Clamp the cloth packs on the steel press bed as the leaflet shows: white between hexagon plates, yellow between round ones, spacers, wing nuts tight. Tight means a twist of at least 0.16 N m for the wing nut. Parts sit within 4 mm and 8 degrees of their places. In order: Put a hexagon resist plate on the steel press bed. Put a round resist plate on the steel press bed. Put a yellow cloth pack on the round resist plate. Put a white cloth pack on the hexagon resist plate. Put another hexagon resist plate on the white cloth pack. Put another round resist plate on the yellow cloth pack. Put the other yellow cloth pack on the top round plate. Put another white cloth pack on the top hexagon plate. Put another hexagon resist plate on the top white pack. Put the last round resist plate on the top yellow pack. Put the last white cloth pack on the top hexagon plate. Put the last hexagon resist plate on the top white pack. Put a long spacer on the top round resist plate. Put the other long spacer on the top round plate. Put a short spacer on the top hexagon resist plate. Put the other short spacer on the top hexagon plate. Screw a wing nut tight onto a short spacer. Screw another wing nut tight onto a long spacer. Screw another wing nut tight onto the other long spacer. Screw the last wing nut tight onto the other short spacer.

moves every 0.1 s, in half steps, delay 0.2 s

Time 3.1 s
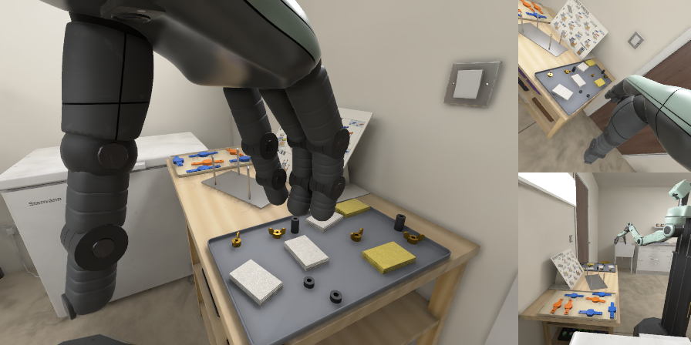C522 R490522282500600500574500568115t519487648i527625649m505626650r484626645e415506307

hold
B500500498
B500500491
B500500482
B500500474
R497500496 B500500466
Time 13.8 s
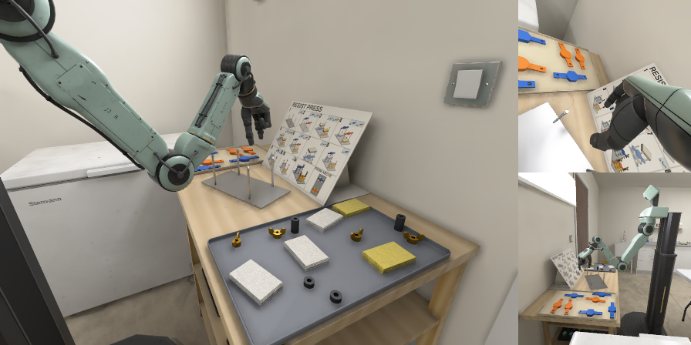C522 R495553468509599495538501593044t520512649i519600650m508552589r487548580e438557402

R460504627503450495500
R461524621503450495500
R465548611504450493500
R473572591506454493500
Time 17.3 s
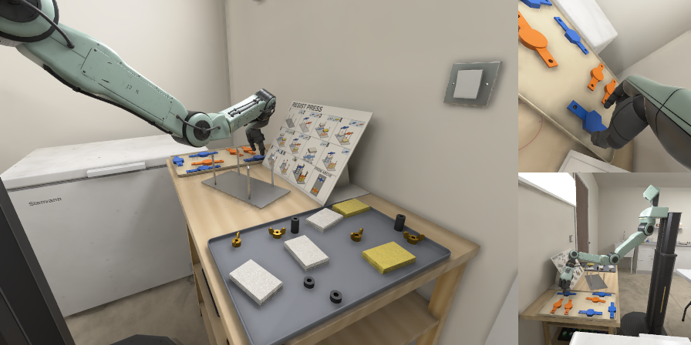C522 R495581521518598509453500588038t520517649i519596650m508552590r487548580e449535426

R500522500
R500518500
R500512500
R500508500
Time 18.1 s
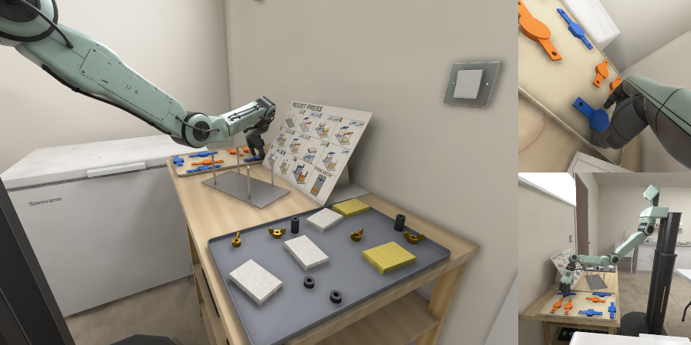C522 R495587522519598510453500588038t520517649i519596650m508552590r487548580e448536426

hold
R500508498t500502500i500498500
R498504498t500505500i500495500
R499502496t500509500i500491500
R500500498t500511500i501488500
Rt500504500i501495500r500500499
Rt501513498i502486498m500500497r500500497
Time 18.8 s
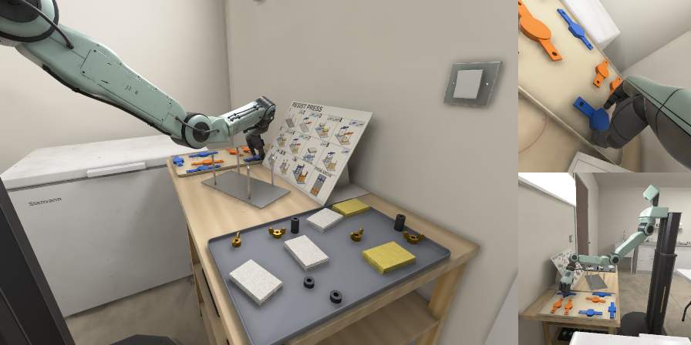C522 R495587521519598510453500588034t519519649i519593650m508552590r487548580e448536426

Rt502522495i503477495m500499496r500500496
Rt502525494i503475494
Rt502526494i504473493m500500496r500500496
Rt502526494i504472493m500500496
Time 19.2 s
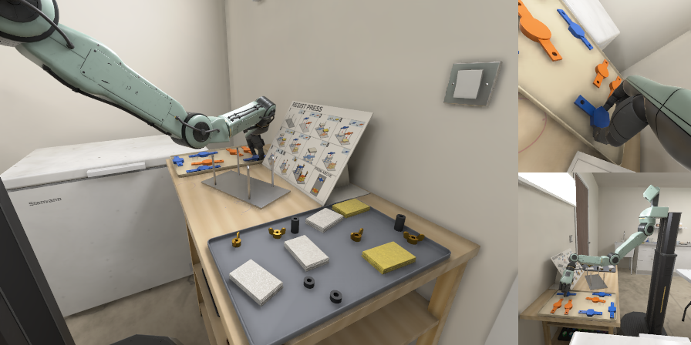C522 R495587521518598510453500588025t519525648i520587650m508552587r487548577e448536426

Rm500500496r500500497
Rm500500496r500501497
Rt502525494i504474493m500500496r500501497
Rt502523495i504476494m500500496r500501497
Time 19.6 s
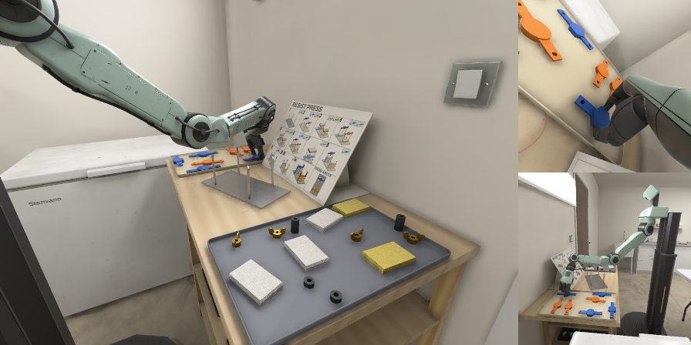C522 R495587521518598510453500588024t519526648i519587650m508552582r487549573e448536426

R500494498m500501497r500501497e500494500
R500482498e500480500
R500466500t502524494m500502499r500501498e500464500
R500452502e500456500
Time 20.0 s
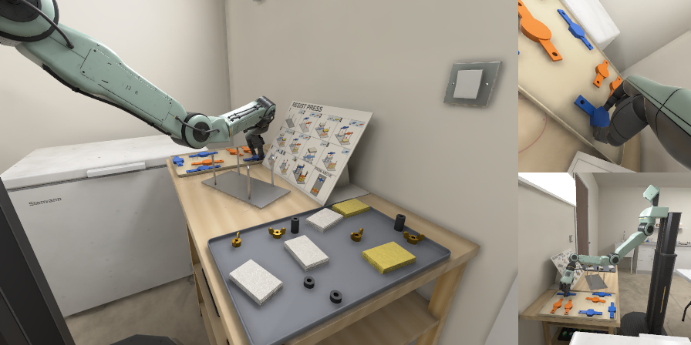C522 R495587521518598510453500588024t519526649i520587650m508552577r487550569e448536425

R498444500e502456500
R500448500e500458500
R500456500e502460500
R500462500e500460500
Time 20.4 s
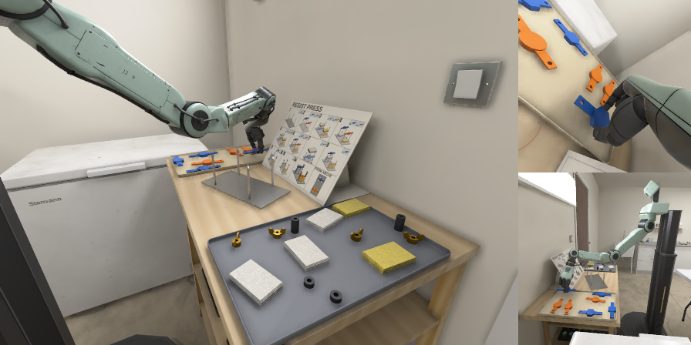C522 R495579521518598510453500588025t519526648i520587650m508554576r487551568e448527426

R500462500e500460500
R500462500e500460500
R500460500e500460500
R500458500e500460500
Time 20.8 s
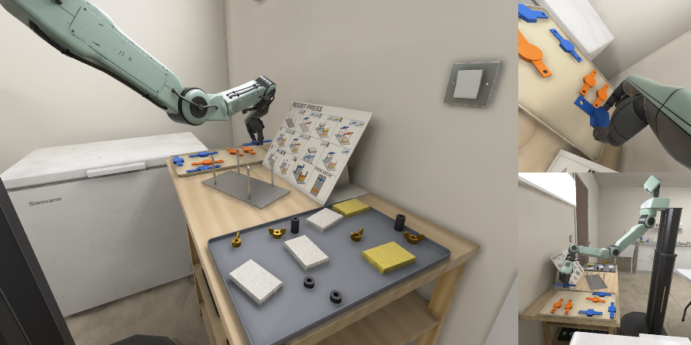C522 R495568521518598510453500588025t519526648i520587650m508554576r487551568e448518426

R500460500e500460500
R500464500e500460500
R500472500e500460498
R500484500e500474498
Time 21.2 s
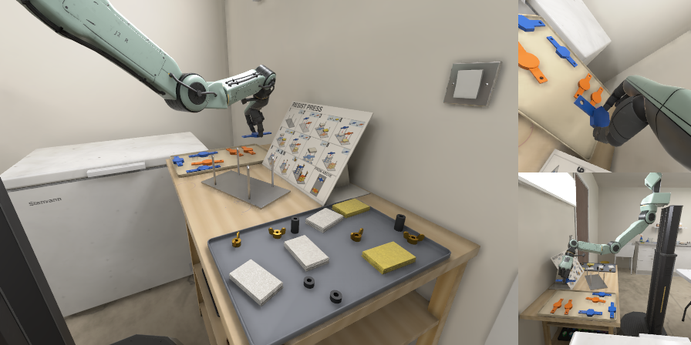C522 R495559521518598510453500588025t519526648i520587650m508554576r487551568e448509426

hold
hold
hold
hold
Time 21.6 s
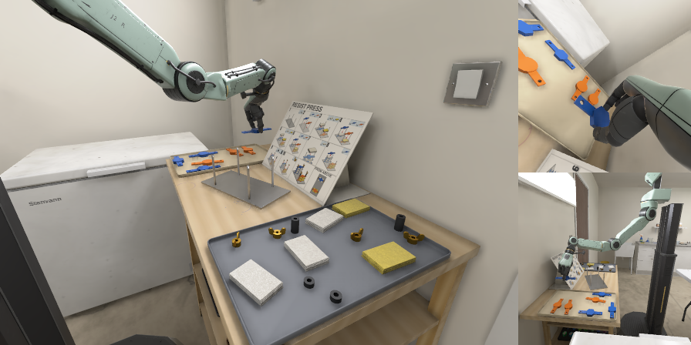C522 R495555521518598510453500588025t519526648i520587650m508554576r487551568e448504426

R497498495500498500500
R484498470500494500500
R471498443500490500500
R461496423502488500500
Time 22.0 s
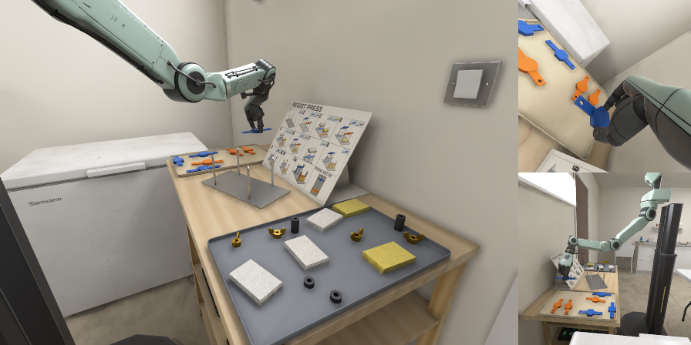C522 R495555521518598510452500588025t519526648i520587650m508554576r487551568e448504425

R454496413500486500500
R450498404498484502500
R445500397498482502500
R443502388498482502500
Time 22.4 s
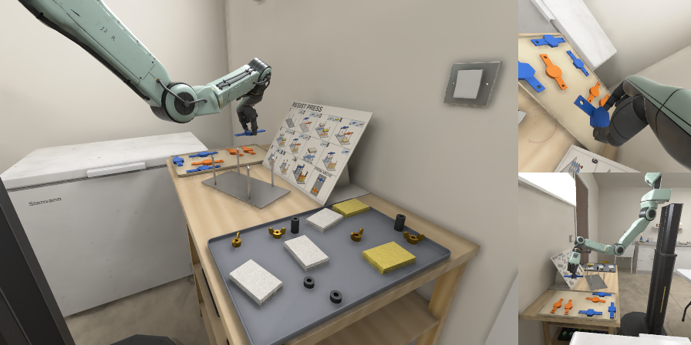C522 R487554506518598513445500583025t519526648i520587650m508554576r487551568e441517414

R440502386498482502500
R443502390498482502500
R447504401498484502500
R459504422497486504500
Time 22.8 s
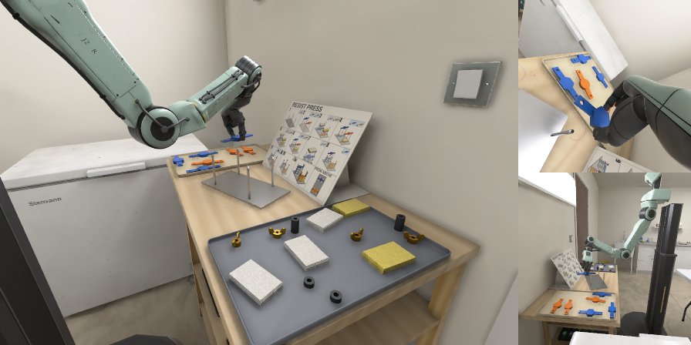C522 R474554482517597515434500575025t519526648i520587650m508554576r487551568e432529398

R470504445497490504500t503524494m500500499r500501500
R484502466498494502500
R493500484
hold
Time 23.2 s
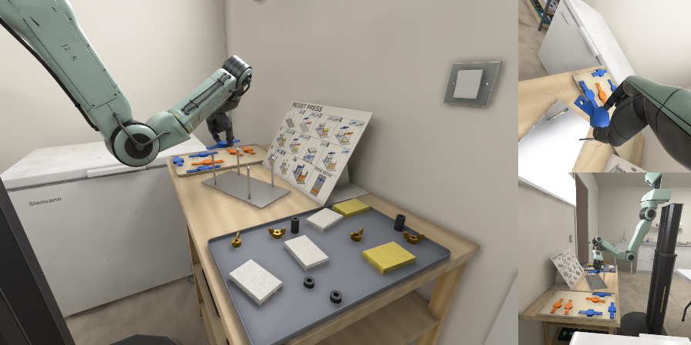C522 R465555465515598517427499568025t519526648i520587650m508554576r487551568e424535387

R500500500
hold
hold
hold
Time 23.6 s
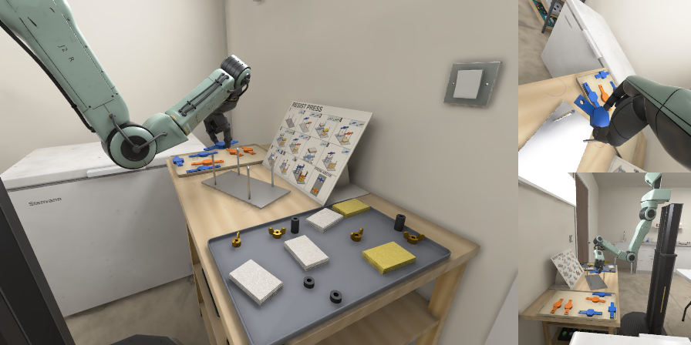C522 R464555462514598516426499567025t520526649i520587650m508554575r487552568e423535386

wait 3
R508506491
R515510485
R515510485
R513508488500498500500
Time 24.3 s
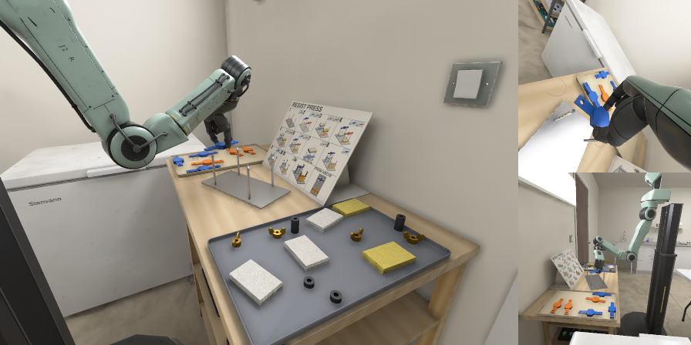C522 R465556462514598516426500567025t520526649i520587650m508554575r487552568e423535386

R507510493
R502510498
R500508500
R500508500
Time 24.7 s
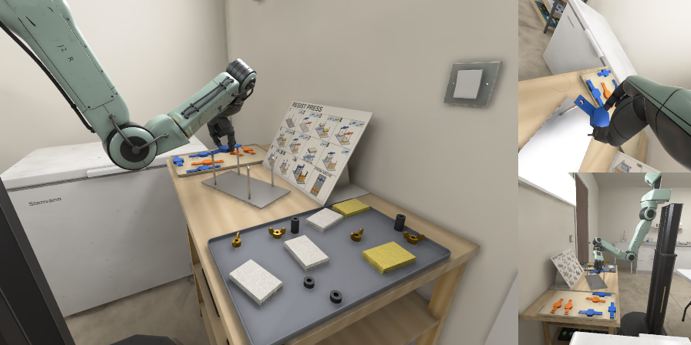C522 R467558459513598516425499567025t520526649i520587650m508554575r487552568e424536385

R500508500
R500508500
hold
hold
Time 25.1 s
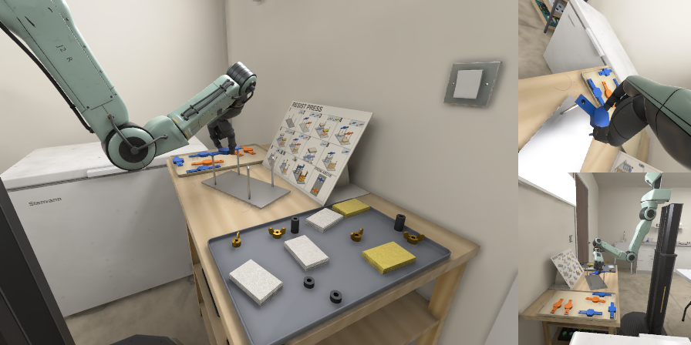C522 R467560459514598516425499566025t520526648i520587650m508554575r487552568e423536385

R498502500
hold
hold
hold
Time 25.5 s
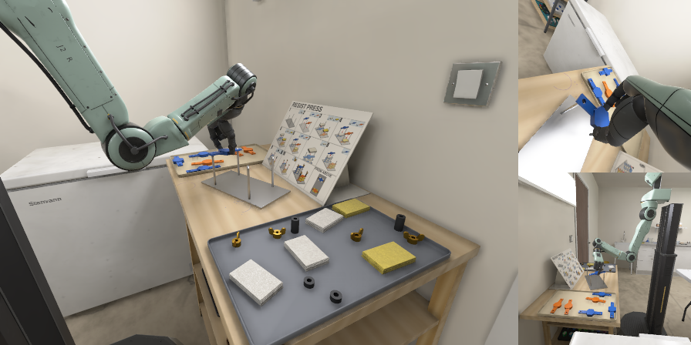C522 R467560459514598516425499567025t520526648i520587650m508554575r487552568e423536385

hold
hold
R500488498
R500476498
R500474500
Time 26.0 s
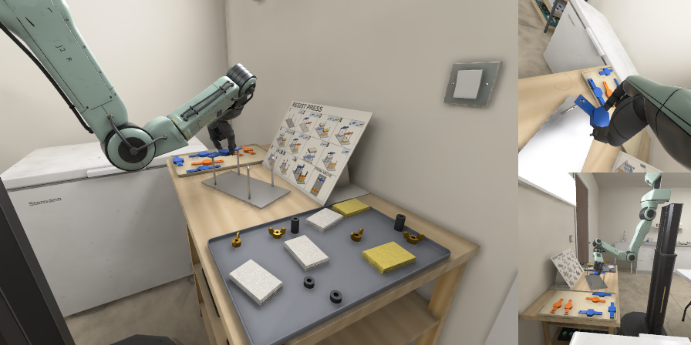C522 R467561459514598516425499567025t520526648i520587650m508554575r487552568e423536385

R500478500
R500486500
hold
hold
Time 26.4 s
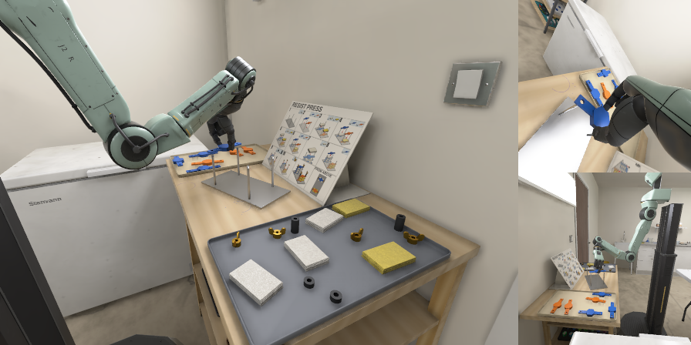C522 R467556459514598516425499567025t520526648i520587650m508554575r487552568e424535386

hold
hold
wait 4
R500508500i503475493
R502518500
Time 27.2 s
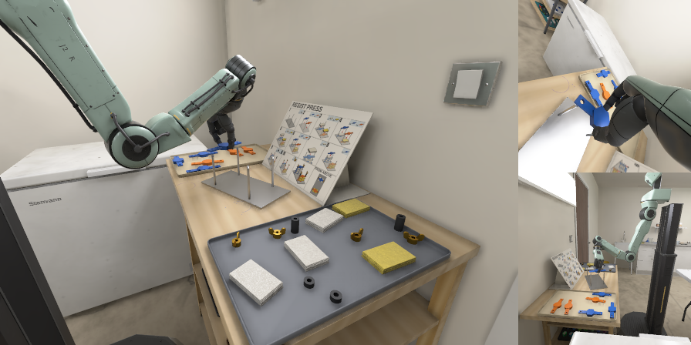C522 R467555459514598516425499567025t520526648i520587650m508554575r487552568e424535386

R500516500
R500510500
R500508500
R500510500
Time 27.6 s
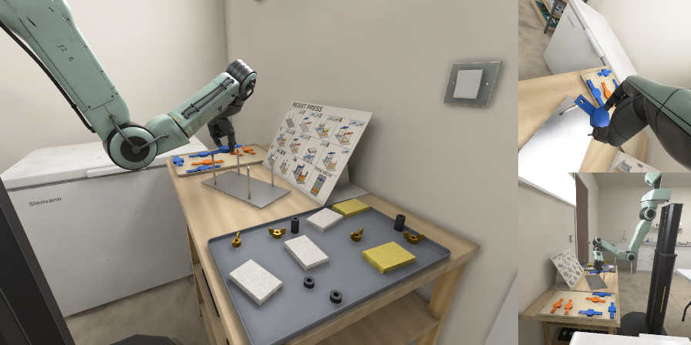C522 R467558459514598516425499567025t521526649i519587650m508554575r487552568e424535385

R500510500
R500508500t501525494i504474493
hold
hold
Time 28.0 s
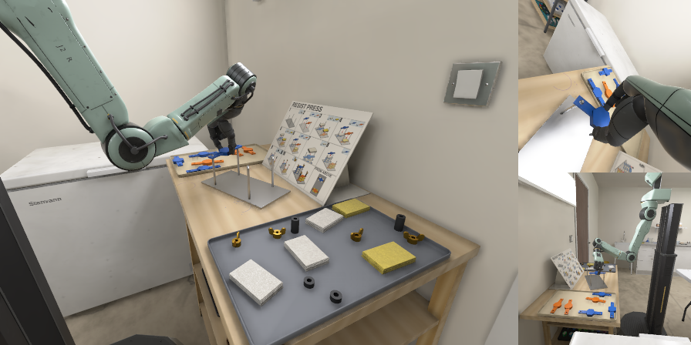C522 R467560459514598516425499567025t521526649i519587650m508554575r487552568e423536385

hold
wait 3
R500490500
R500478500
R500474500
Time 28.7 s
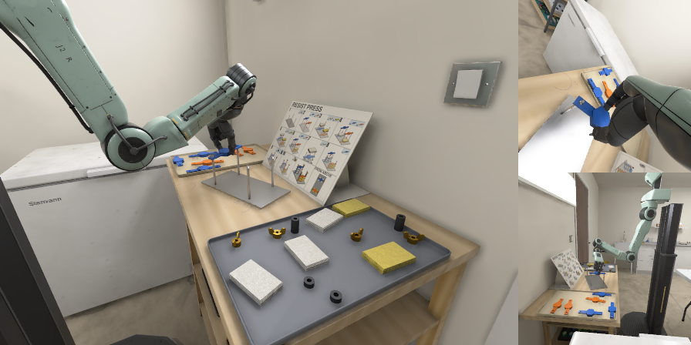C522 R467560459514598516425499567025t521526649i519587650m508554575r487552568e423536385

R500478500
R500488500
hold
R500498500
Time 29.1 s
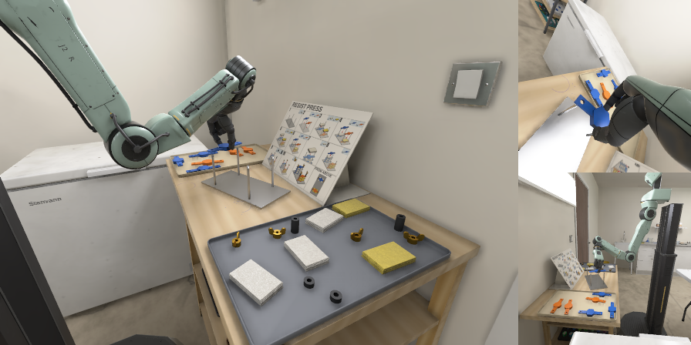C522 R467555459514598516425499567025t520526649i519587650m508554575r487552568e424535386

hold
hold
Rt500524494i504475494
hold
hold
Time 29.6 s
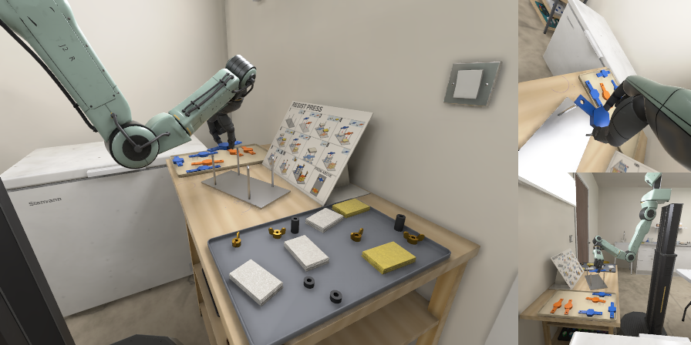C522 R467555459514598516425499567025t520526649i519587650m508554575r487552568e425535386

hold
R500510502500496500500
R498518502500492500500
R498516500
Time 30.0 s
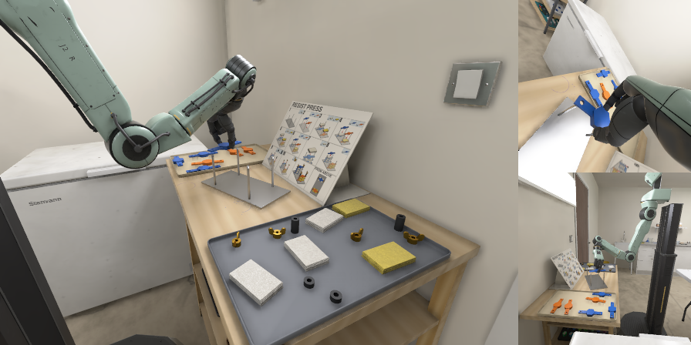C522 R467555459514598516425499566025t519526648i520587650m508554575r487552568e425535386

R500510500
R500508500
R500510500
R500510500
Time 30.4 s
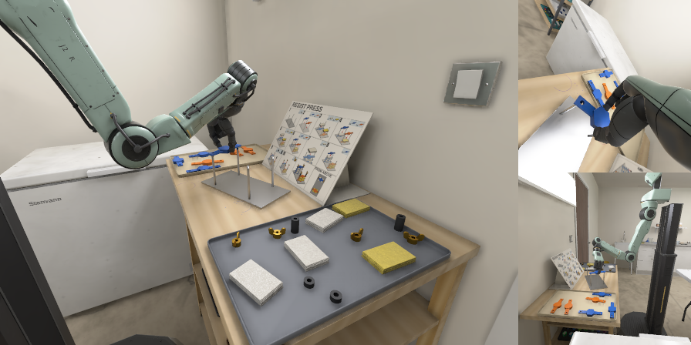C522 R467559460513598517423499564025t519526648i520587650m508554575r487552568e424535386

R500512500t502523495i503476494
hold
hold
R500500500
R500488500t504524495i504475494
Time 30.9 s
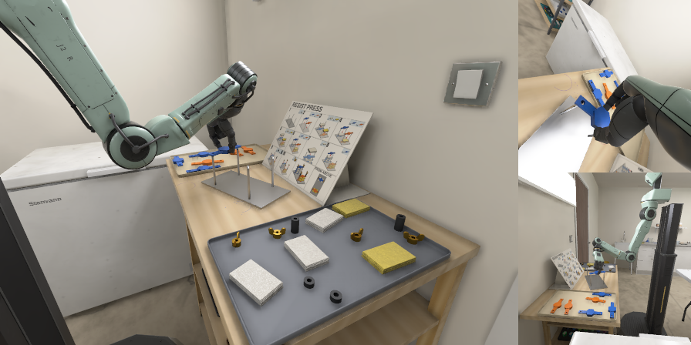C522 R467559459513598517423499564025t518526648i519587650m508554575r487552568e424535386

R500480500
R500478500
R500486500
Rt501523494i503476494
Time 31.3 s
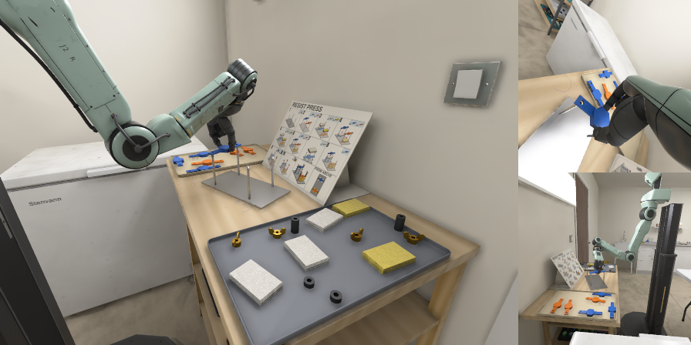C522 R467557459513598517423499564025t520526649i520587650m508554575r487552568e425535386

Ri503477494
hold
hold
Ri504476494
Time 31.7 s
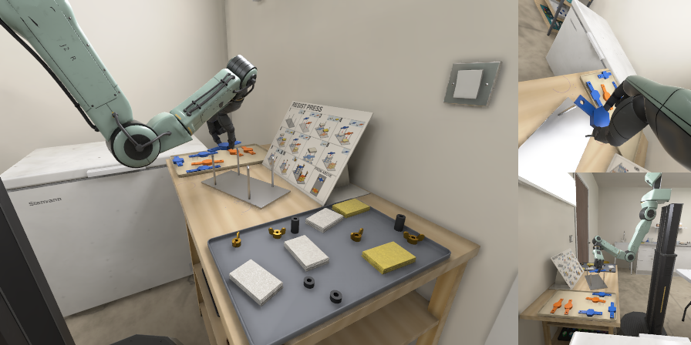C522 R467555459513598517423499564025t520526649i519587650m508554575r487552568e425535387

hold
hold
hold
R500508498500506500500t502524494i503475493
R503516496500512500500
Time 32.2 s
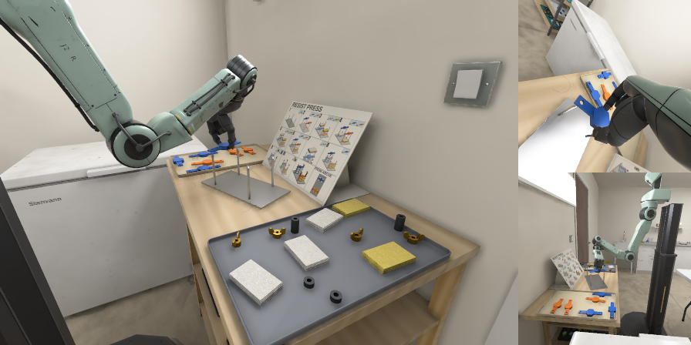C522 R467555459513598517423499564025t520526649i520587650m508554575r487552568e425535387

R501516496
R500510498
R500508500
R500510500
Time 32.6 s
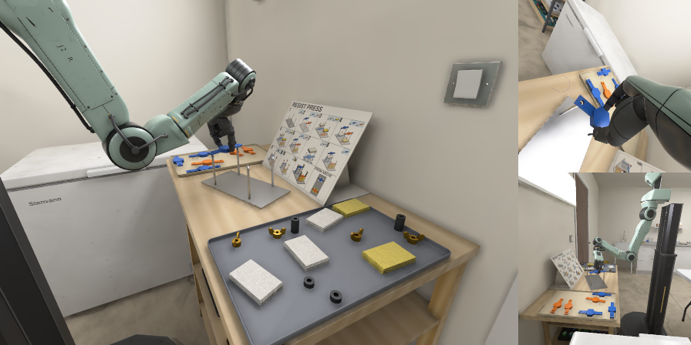C522 R467558459514598516427499568025t520525649i519587650m508554575r487552568e423536385

R500510500
R500510500t502526494i504475494
R500510500t502527493i504474493
hold
